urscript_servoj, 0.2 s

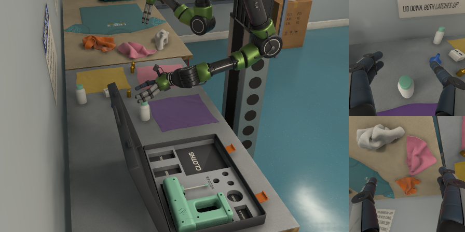R joints 48 -12 133 -38 -81 -120, 277 -549 243, 18 -29 -94, 36 91 -21, 126, tips 0 -75 146, 12 74 147, -12 74 147. L joints 2 -34 112 71 -45 13, 431 154 133, 93 -1 -37, -7 -99 -13, 99, tips 0 59 145, 12 -58 147, -12 -58 147. Torso joints 726. Base. Camera 563 1454 884, -18 -81 -56, -98 22 0
servoj([0.8311, -0.2118, 2.3295, -0.6649, -1.4211, -2.0971]) # right
rq_move(0) # right
set_thumb([0.000, -0.075, 0.146]) # right
set_index([0.012, 0.074, 0.147]) # right
set_middle([-0.012, 0.074, 0.147]) # right
servoj([0.0435, -0.5916, 1.9470, 1.2446, -0.7907, 0.2229]) # left
rq_move(54) # left
set_thumb([0.000, 0.059, 0.145]) # left
set_index([0.012, -0.058, 0.147]) # left
set_middle([-0.012, -0.058, 0.147]) # left
set_torso([0.726])
set_base([0.000, 0.000, 0.0000])

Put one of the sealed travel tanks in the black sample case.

servoj([0.0662, -0.6111, 1.8434, 1.4799, -0.7625, 0.0129]) # left
rq_move(55) # left
set_thumb([0.000, 0.058, 0.145]) # left
